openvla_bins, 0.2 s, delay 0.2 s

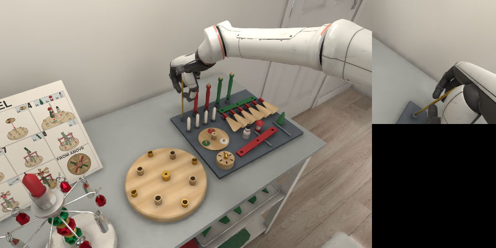R -11 -105 856, -4 70 71, -55 -61 57, 6, tips 24 47 154, 26 86 157, 9 62 106, -14 57 94, -30 55 85. Base. Camera 644, 1 -73 -68

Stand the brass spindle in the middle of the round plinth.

128 128 128 128 128 128 1 128 130 128 129 124 128 128 128 128 128 128 128 128 128 128 128 128 128
